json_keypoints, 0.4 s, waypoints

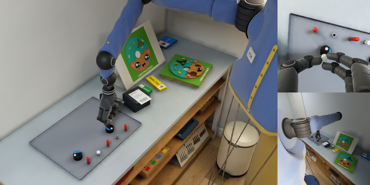R 711 -324 62, 4 6 -100, 67 74 7, 4, tips 0 -16 158, 15 17 160, -15 5 158. Camera 851 949 1276, -18 -76 -63, -98 22 1
{"arm": {"points": [706.2, -330.6, 181.6, 703.3, -332.6, 61.0, 719.7, -314.5, 62.8], "thumb": [0.0, -15.8, 158.0], "index": [15.2, 16.8, 160.4], "middle": [-15.2, 5.4, 157.9]}}

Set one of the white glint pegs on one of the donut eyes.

{"arm": {"points": [705.5, -330.2, 164.5, 704.1, -331.1, 44.1, 717.8, -316.6, 45.5], "thumb": [0.0, -12.7, 156.4], "index": [15.2, 10.0, 157.4], "middle": [-15.2, 5.1, 157.9]}}
